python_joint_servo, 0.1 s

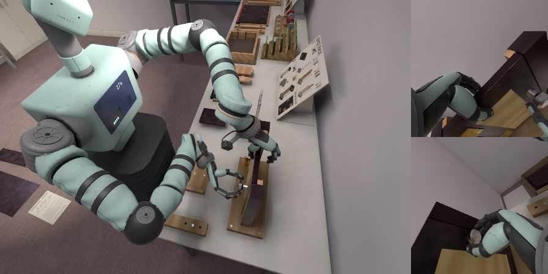R joints 72 35 -85 110 80 -160 -60, 519 -137 219, 100 1 -2, 0 -87 -50, 33, tips 13 16 105, 21 62 105, 5 62 105. L joints 110 22 -94 70 -125 78 -124, 570 -61 278, 0 0 -100, -100 0 0, 36, tips 13 -15 104, 18 -63 105, 4 -64 105. Torso joints 329. Base. Camera 516 -396 795, -20 58 -79, 96 26 -6
right.servo_j([1.257, 0.617, -1.490, 1.926, 1.389, -2.797, -1.050])
right.gripper.move(0.033)
right.move_thumb(0.013, 0.016, 0.105)
right.move_index(0.021, 0.062, 0.105)
right.move_middle(0.005, 0.062, 0.105)
left.servo_j([1.923, 0.380, -1.646, 1.230, -2.177, 1.354, -2.161])
left.gripper.move(0.036)
left.move_thumb(0.013, -0.015, 0.104)
left.move_index(0.018, -0.063, 0.105)
left.move_middle(0.004, -0.064, 0.105)
torso.move(0.329)
base.move(0.000, 0.000, 0.000)

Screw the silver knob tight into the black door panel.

right.servo_j([1.579, 0.495, -1.925, 1.839, 1.742, -2.857, -0.853])
right.move_thumb(0.013, 0.017, 0.105)
left.servo_j([1.921, 0.379, -1.646, 1.218, -2.175, 1.351, -2.168])
left.gripper.move(0.022)
left.move_thumb(0.015, -0.029, 0.101)
left.move_index(0.018, -0.064, 0.105)
